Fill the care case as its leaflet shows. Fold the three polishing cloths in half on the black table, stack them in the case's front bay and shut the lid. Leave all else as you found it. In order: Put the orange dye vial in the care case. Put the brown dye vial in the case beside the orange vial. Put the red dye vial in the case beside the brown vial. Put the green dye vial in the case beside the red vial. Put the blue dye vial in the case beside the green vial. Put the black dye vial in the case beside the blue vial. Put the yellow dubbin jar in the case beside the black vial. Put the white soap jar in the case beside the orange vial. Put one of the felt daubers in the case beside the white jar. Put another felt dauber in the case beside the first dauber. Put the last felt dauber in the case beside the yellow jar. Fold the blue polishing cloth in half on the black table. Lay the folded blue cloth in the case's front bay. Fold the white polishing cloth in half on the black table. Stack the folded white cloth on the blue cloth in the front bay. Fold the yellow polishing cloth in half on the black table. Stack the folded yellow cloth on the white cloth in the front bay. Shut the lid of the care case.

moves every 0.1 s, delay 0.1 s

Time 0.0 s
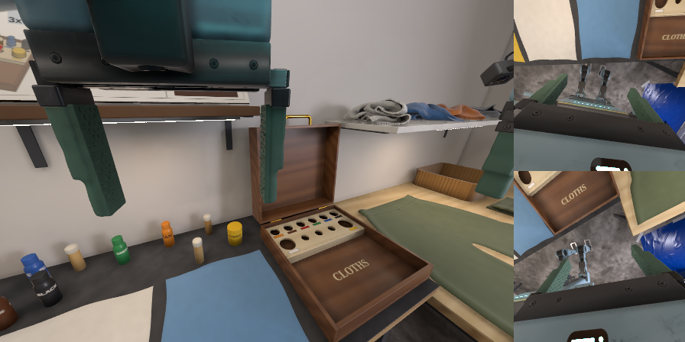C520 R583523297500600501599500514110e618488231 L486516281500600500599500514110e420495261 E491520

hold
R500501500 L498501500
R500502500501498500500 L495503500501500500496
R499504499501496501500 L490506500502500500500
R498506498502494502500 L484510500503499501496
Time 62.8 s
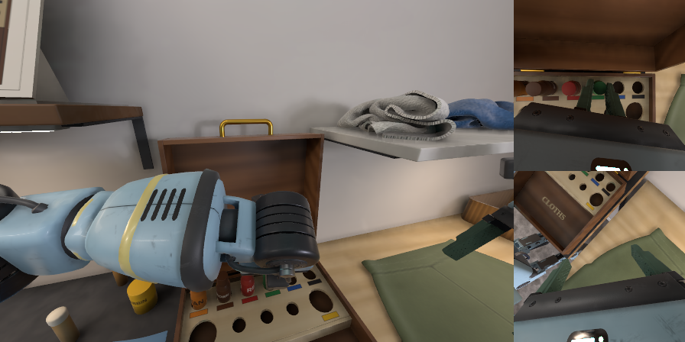C520 R573556290457589515534500594110e645549239 L505579319498587550600500505036e430530283 E491520

L500499500
hold
hold
hold
L500495498
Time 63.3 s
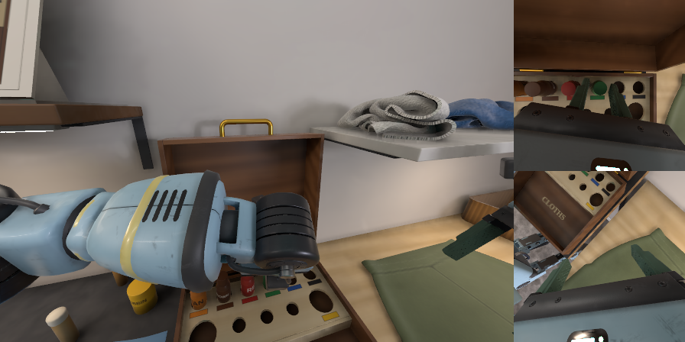C520 R573556290457589515534500594110e645549239 L505579319498586550600500505036e430530283 E491520

L501490495
L501483492
L499479488
L491483485500499500500
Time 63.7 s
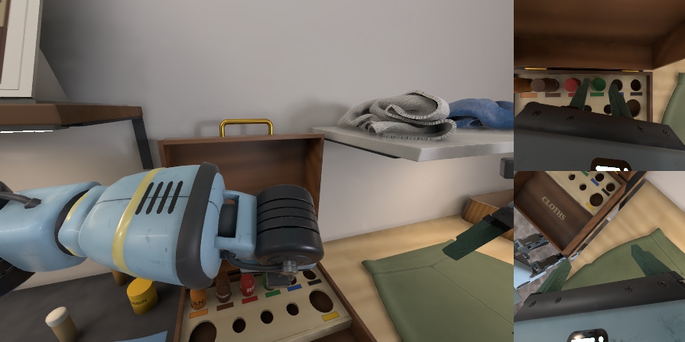C520 R573556290457589515534500594110e645549239 L506574316498586550600499505036e430526282 E491520

L482490484500498500500
L469494485500497500500
L458495486500497500500
L451497486500497500500
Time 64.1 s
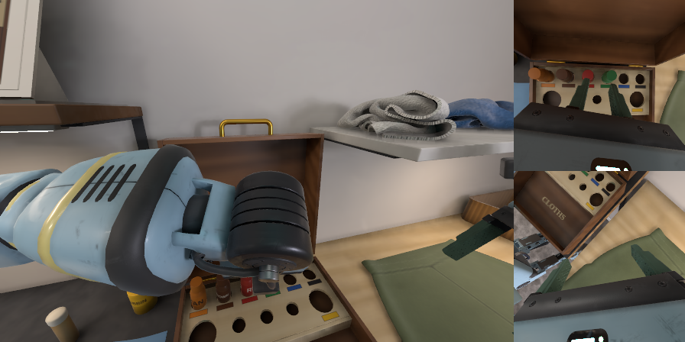C520 R573556290457589515534500594110e645549239 L495569309496586551600499508036e418524279 E491520

L449498486500497501500e453498482
L451499486500497501500
L455500487499497500503
L457500488499497500500
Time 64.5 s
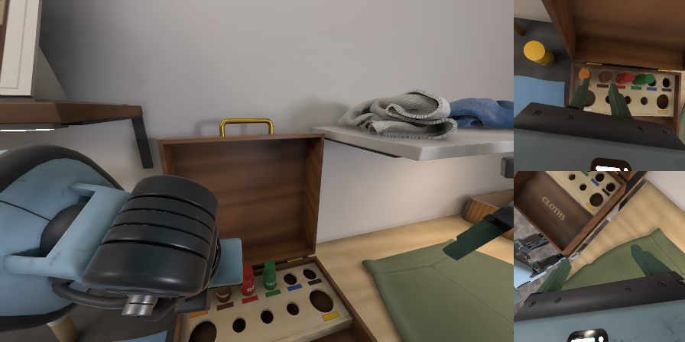C520 R573555290457589515534500594110e645549238 L476568304494586551599499512036e403524272 E491520

L458500488499497500500
L459500488500496500500
L459500488500496501500e466504471
L458500488499497501500e466505467
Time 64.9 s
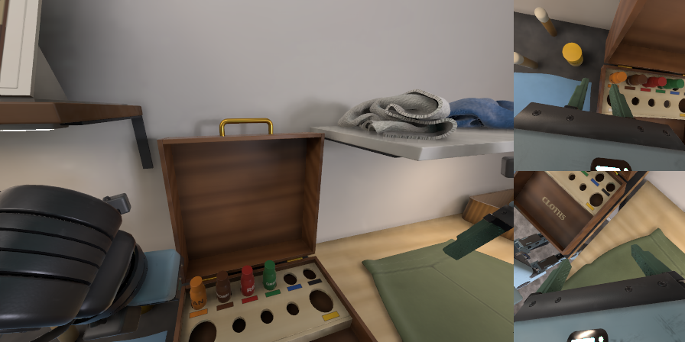C520 R573555290457589515534500594110e645549238 L455568298492586550598499517039e382527259 E491520

L458500489499497500500e468509465
L458500489500497500500e470512463
L458500489500497500500e472512460
L458499490500497500500e474511457
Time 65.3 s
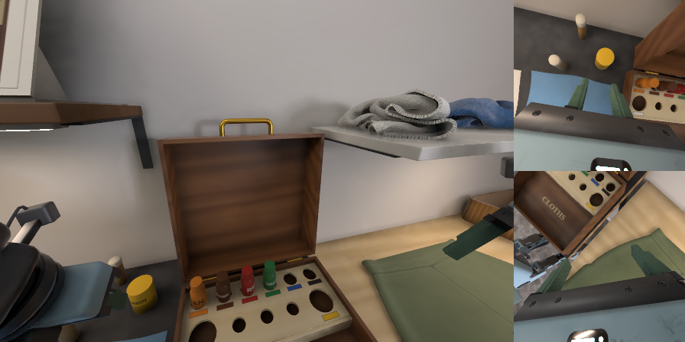C520 R573555290457589515534500594110e645548238 L436568293490586549598499522039e368532242 E491520

L458500490500497500503
L458501490500497501500
L458500490500497501500
L458499490500497500500
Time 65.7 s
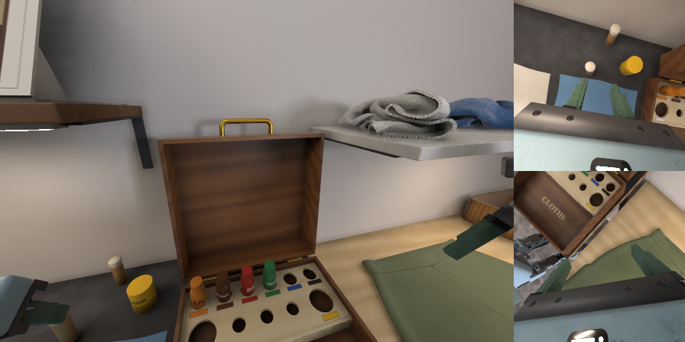C520 R573555290457589515534500594110e645549238 L418568288487586549597500526042e359539222 E491520

L457500490500496500500
L457500490500496500500
L458500490500497500500
L458500489500497500500
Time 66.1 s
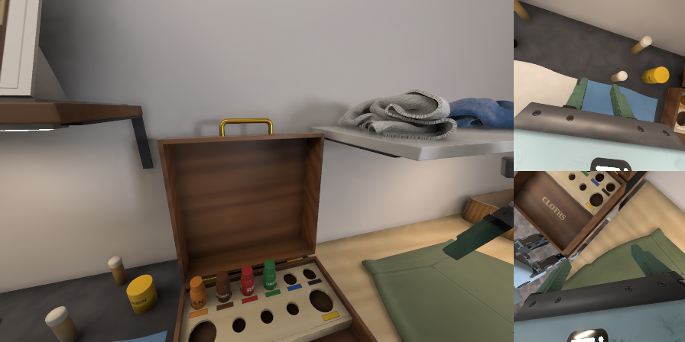C520 R573555290457589515534500594110e645549238 L399568284485586548595499531042e355546203 E491520

L457500488500497501500
L457500489500497501500
L457500491500497500500
L457499493500496500500
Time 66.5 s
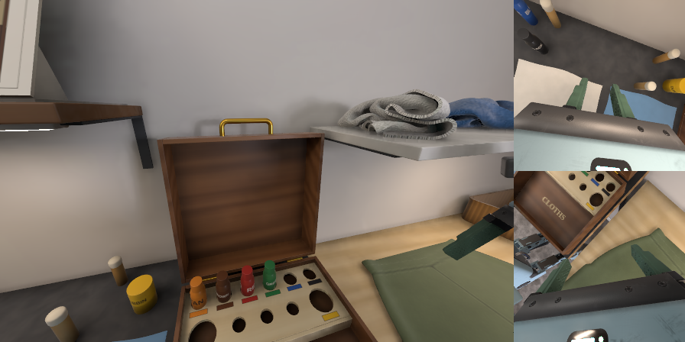C520 R573555290457589515534500594110e645549238 L380568279483586547594499535042e356550188 E491520

Re500500501 L457500494500496501503e503509484
L457500497500497501500
L456500499500497500500
L455501501500497500500
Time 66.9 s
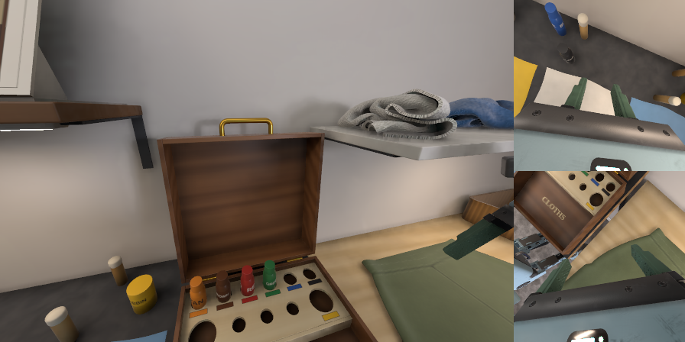C520 R573555290457589515534500594110e645549239 L361568277481586546592499539045e358553183 E491520

L455502504500497501500
L456503506500496501500
L458504508500496500500
L462505513500497500500
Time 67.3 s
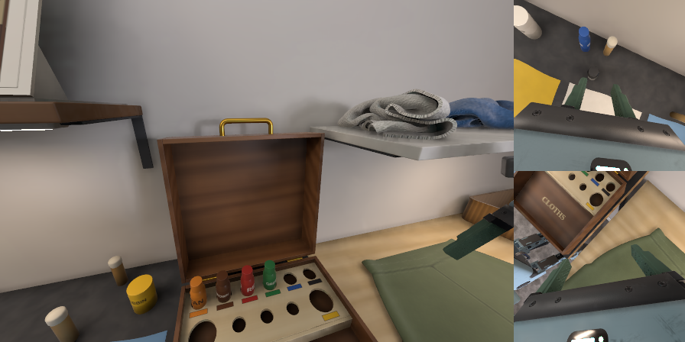C520 R573555290457589515534500594110e645549239 L344569278479587545590499543045e357552183 E491520

L468507520500497501500
L474511528500497501500
L479516532
L484519529501499501500
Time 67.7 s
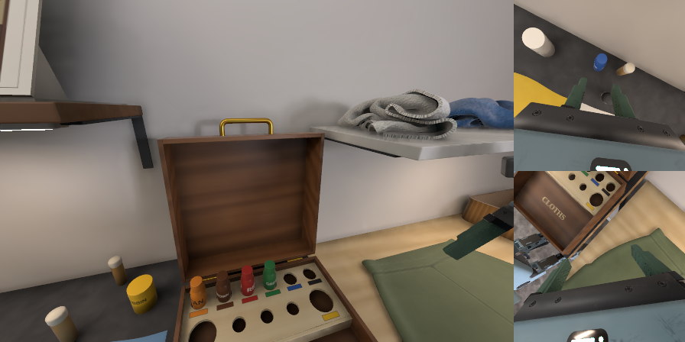C520 R573555290457589515534500594110e645549239 L328573289477587544588499547045e356549195 E491520

L488519522501499501500
L493514514
L497509509
L499505504
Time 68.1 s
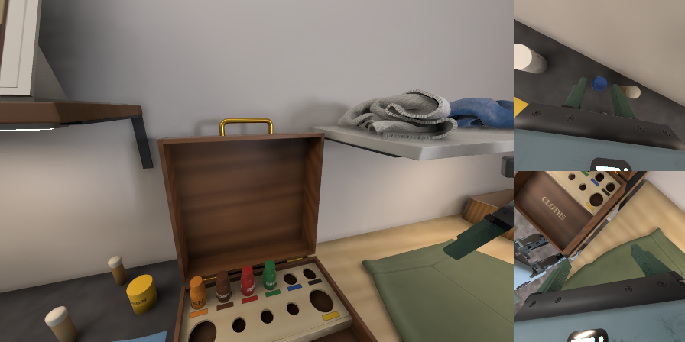C520 R573555290457589515534500594110e645549239 L323580297476586544588500548045e355549200 E491520

hold
hold
hold
L501499500500500500496
